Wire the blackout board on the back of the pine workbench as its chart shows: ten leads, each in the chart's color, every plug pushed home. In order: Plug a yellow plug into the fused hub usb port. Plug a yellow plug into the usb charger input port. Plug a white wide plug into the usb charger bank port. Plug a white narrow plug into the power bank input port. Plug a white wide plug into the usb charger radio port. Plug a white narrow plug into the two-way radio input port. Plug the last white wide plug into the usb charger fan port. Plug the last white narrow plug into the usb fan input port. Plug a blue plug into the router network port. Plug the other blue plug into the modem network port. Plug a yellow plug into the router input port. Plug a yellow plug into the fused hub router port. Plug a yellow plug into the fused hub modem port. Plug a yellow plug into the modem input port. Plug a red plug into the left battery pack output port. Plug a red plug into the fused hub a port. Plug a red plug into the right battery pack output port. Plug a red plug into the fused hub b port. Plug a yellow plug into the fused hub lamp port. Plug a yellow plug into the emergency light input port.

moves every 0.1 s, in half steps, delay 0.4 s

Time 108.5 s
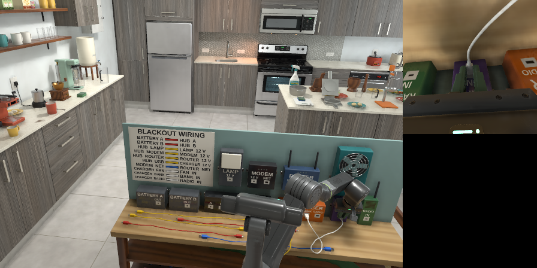C523 R671735548505591542401500512012e592652479

R499498502506500498513
hold
hold
hold
hold
hold
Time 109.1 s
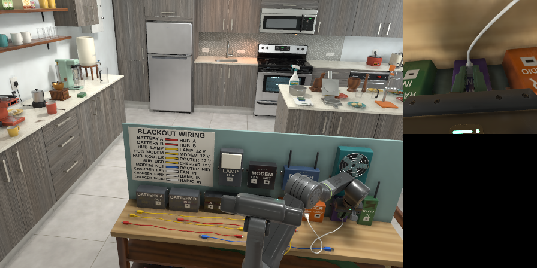C523 R671735548505590543401500512012e591652478

hold
hold
hold
R498486492
R496474487
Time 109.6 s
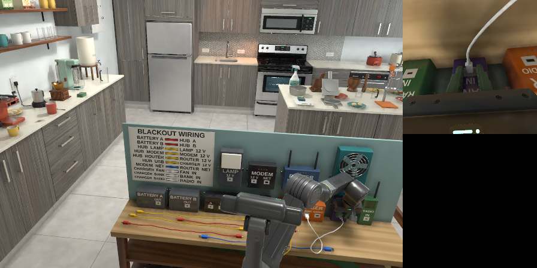C523 R671735549505590544401500511025e591652478

R487456477500502500500
R475444472500504500500
R454440471500510500500
R435446475500518500500
R417452480502524499500
